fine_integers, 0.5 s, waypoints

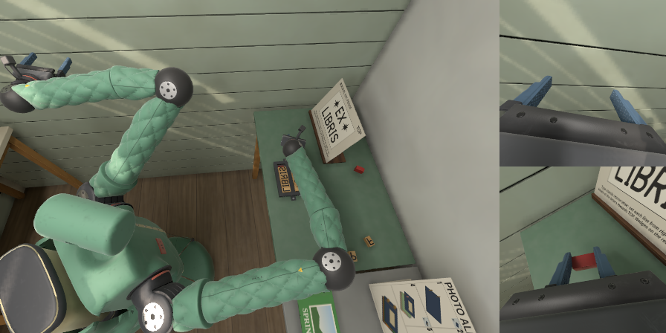R 940 3 963, 64 43 -64, 57 -82 0, 40. L 240 671 1345, 67 74 -7, 73 -67 -10, 110. Base. Camera 298 -349 1947, 32 33 -89, 76 -65 4
93972,261,96277,-25187,-7823,-11838,4026,23981,67083,134467,-18080,-6899,-16087,11000,0,0,0

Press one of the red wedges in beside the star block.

87873,-8318,94996,-22580,-11624,-10544,3046,24014,66933,134533,-18071,-6901,-16089,11000,-1,-15,-4
